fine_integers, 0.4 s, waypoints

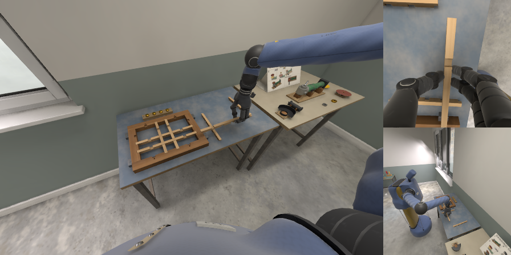R 697 -345 92, -2 -2 -100, -95 -32 2, 9, tips 0 -16 176, 15 16 178, -15 16 178. Base. Head -5 47. Camera 135 -14 645, 67 -5 -74, -8 -100 0
69722,-34475,9172,25305,-18249,-68,933,0,-1570,17589,1517,1618,17777,-1517,1606,17808,0,0,0,-849,8245

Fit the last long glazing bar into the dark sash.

71075,-19143,9215,25266,-18236,-217,0,0,1267,16069,1517,-680,16779,-1517,-888,16705,-2,2,2,-842,8239
